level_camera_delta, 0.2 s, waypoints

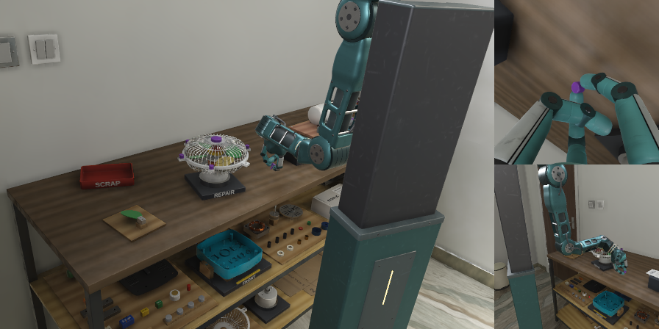R 147 652 1358, -1 91 42, -70 29 -65, 24, tips 0 30 107, 12 7 154, -14 8 155. Base. Camera 1530, 3 44 90, 100 -7 0

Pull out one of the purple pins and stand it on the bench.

R508502502520482477485t500500499i495498498m505497498 B500500500
